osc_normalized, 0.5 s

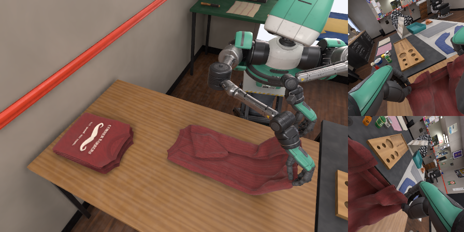R 670 16 1016, 39 -10 -92, 25 97 0, 0, tips 15 42 123, 22 58 126, 4 58 126, -12 52 122, -28 54 109. L 458 61 1021, 26 -6 -96, -22 -98 0, 0, tips 19 -44 123, 21 -58 126, 4 -55 126, -12 -50 122, -28 -52 109. Base. Camera 1108 -295 1746, -65 -17 -74, -22 97 -3

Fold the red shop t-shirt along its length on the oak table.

[0.000, 0.000, 0.000, 0.000, 0.000, 0.000, 1.00, 0.000, 0.000, 0.000, 0.000, 0.000, 0.000, 0.000, 0.000, 0.000, 0.000, 0.000, 0.000, 0.000, 0.000, 0.000, 0.000, 0.000, 0.000, 0.000, 0.000, 0.000, 1.00, 0.000, 0.000, 0.000, 0.000, 0.000, 0.000, 0.000, 0.000, 0.000, 0.000, 0.000, 0.000, 0.000, 0.000, 0.000, -0.136, -0.591, 0.000]
